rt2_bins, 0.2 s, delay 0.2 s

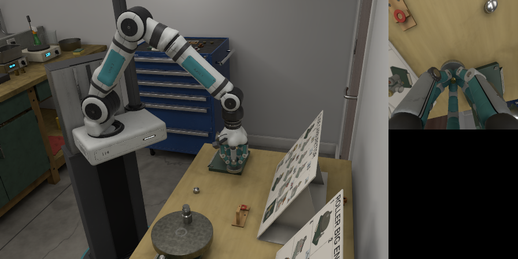R 445 334 97, 1 0 -100, -77 64 0, 5, tips 0 -10 146, 10 -3 147, 6 9 147, -6 9 146, -10 -3 146. Base. Camera 1330 -375 831, -75 47 -46, 56 83 -7

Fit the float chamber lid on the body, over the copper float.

0 118 132 140 128 130 184 255 128 128 128 128 128 128 128 128 128 128 128 128 128 128 128 128 128 128
